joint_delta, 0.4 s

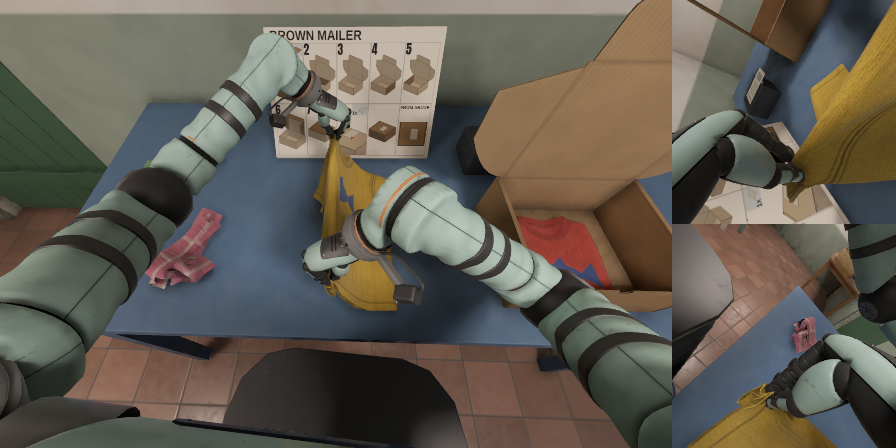R joints 47 20 -45 129 95 -110 32, 284 42 147, 0 0 -100, -6 100 0, 0, tips 10 32 105, 18 39 105, 4 42 105. L joints 65 24 -28 65 95 -89 -33, 622 63 145, 26 2 -97, -6 100 0, 0, tips 13 -32 106, 18 -45 106, 3 -41 106. Torso joints 254. Base. Head 6 52. Camera 126 8 566, 52 6 -85, 10 -100 -1

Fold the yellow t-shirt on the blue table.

R545521513517549497540500t508540476i496476484m500487492 L525503499505515479530500t505459475i497528484m502514491 B500500500
